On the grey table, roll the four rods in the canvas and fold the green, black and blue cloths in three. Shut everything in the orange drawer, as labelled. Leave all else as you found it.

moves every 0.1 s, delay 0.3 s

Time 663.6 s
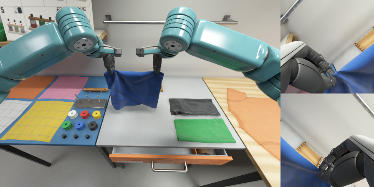C545 R518563347500599510502490599000t516543623i521555625m505553623e586536297 L469563348500599510498510401000t516458622i521443625m504443624e404542293 E500545

R500507494498500500500 L500508494499500500500
R500507493 L500508493498500500500
R500508492498500500500 L500508491498500500500
R500509490498500500500 L500508490498500500500
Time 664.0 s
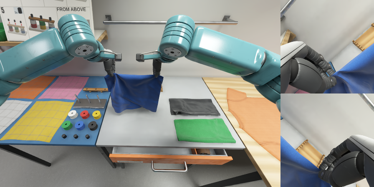C545 R518567346500600509502491600000t516543623i521555625m505553623e586538296 L469567347500600509498509400000t516458622i521443625m504443624e403543292 E500545

R500509489498500500500 L499508490498500500500
R500509490498500500500 L500509490498500500500
R500510490 L500510489498500500500
R500511489498500500500 L500511488498500500500
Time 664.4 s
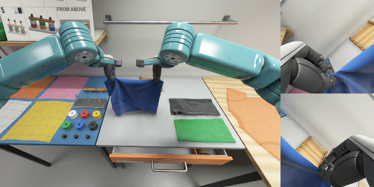C545 R518570342500600506502494600000t516543623i521555625m505553623e587539296 L469570343500600506498506400000t516458622i521443625m504443624e402545291 E500545

R500510488 L500510488498500500500
R500510488498500500500 L500510489
R500511488e502502499 L500511489498500500500
R499511488498500500500 L500511488
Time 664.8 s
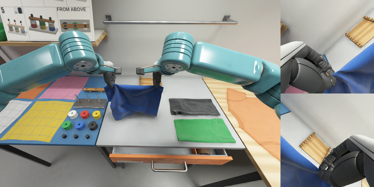C545 R518575337500600504502496600000t516543623i521555625m505553623e588542296 L469575338500600504498504400000t516458622i521443625m504443624e401547290 E500545

R499510489 L500510488498500500500
R500511489498500500500 L499511488
R500511489 L500511489499500500500
R500511488 L500511489499500500500
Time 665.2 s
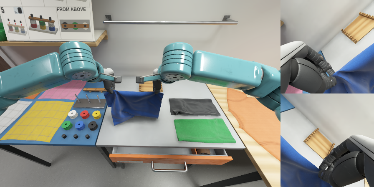C545 R518579332500600502502498600000t516543623i521555625m505553624e589543295 L469579332500600502498502400000t516458622i521443625m504443624e399550289 E500545

R500511488499500500500 L500511489498500500500e497502498
R500511489498500500500 L500511489
R500511489 L500510489499500500500
R500511489 L500511488
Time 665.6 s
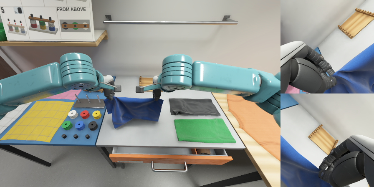C545 R518584327500600500502500600000t516543623i521555625m505553624e590546295 L469584327500600500498500400000t516458622i521443625m504443624e398552288 E500545

R500511489499500500500 L500511488499500500500
R500511489 L500511489
R499511488499500500500 L500511489499500500500
R499511488498500500500 L500512489498500500500
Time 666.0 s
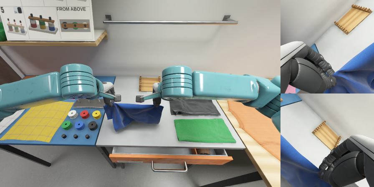C545 R518589322500600499502501600000t516543623i521555625m505553624e590549294 L469588322501600498498498400000t516458622i521443625m504443624e397554286 E500545

R500511489 L499512489
R500512489 L499511489499500500500
R500511489499500500500e499504499 L500511488
R499510490e499504499 L501510489499500500500
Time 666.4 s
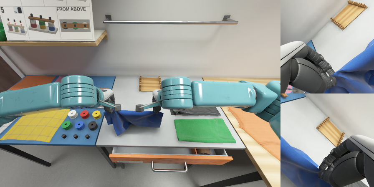C545 R517593317500600497502503600000t516543623i521555625m505553624e590552294 L469593317501600496498496400000t516458622i521443625m504443624e396557285 E500545

R500506494e499503499 L500506494
R500503497e499500500 L500502498
Re499500500
hold
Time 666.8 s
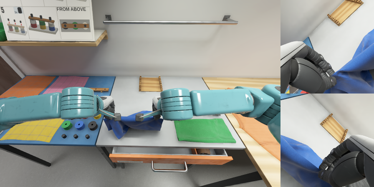C545 R517598312500600496502504600000t516543623i521555625m505553624e590555293 L469598313501600495498495400000t516458622i521443625m504443624e395559284 E500545

hold
hold
hold
hold
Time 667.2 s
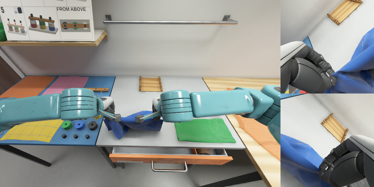C545 R517598312500600496502504600000t516543622i521555625m505553624e590555293 L469598313501600495498495400000t516458622i521443625m504443624e395560283 E500545

hold
hold
hold
hold
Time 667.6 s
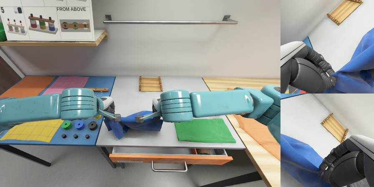C545 R517598312500600495502505600000t516543622i521555625m505553624e590555293 L469598313501600495498495400000t516458622i521443625m504443624e395560283 E500545

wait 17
R500493504501500500500 L500494503501500500500
R500487507502500500500 L500488507503500501500
R500484508503500500500 L500485509503500501500
R501485509503500500500 L501485509503500500500
